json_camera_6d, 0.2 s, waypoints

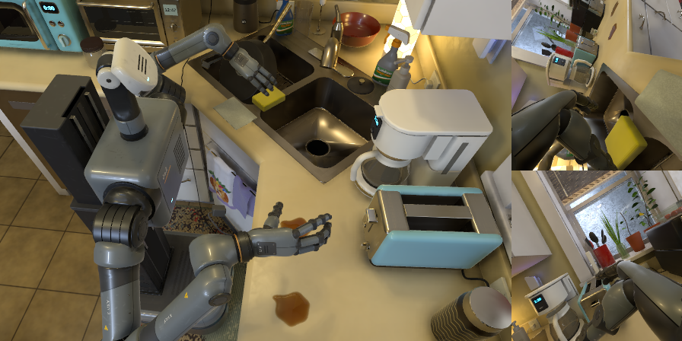R 101 97 774, 58 -44 68, 81 24 -54, 96, tips 17 -13 122, 29 106 124, 6 107 125, -18 107 121. L 7 -312 1257, 47 31 83, -62 -55 56, 96, tips 17 13 122, 29 -106 123, 6 -107 125, -18 -107 121. Camera 1824, 0 -61 -79
{"right": {"position": [0.101, 0.097, 0.774], "rotation": [-0.072, -0.866, -0.494, 0.810, 0.238, -0.536], "gripper": 0.096, "thumb": [0.017, -0.013, 0.122], "index": [0.029, 0.106, 0.124], "middle": [0.006, 0.107, 0.125], "ring": [-0.018, 0.107, 0.121]}, "left": {"position": [0.007, -0.312, 1.257], "rotation": [-0.625, 0.778, 0.062, -0.624, -0.546, 0.558], "gripper": 0.096, "thumb": [0.017, 0.013, 0.122], "index": [0.029, -0.106, 0.123], "middle": [0.006, -0.107, 0.125], "ring": [-0.018, -0.107, 0.121]}}

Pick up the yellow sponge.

{"right": {"position": [0.101, 0.097, 0.774], "rotation": [-0.072, -0.866, -0.494, 0.810, 0.238, -0.536], "gripper": 0.096, "thumb": [0.017, -0.013, 0.122], "index": [0.029, 0.106, 0.124], "middle": [0.006, 0.107, 0.125], "ring": [-0.018, 0.107, 0.121]}, "left": {"position": [0.009, -0.310, 1.262], "rotation": [-0.625, 0.778, 0.062, -0.624, -0.546, 0.558], "gripper": 0.096, "thumb": [0.017, 0.009, 0.123], "index": [0.029, -0.102, 0.124], "middle": [0.006, -0.102, 0.125], "ring": [-0.018, -0.102, 0.121]}}
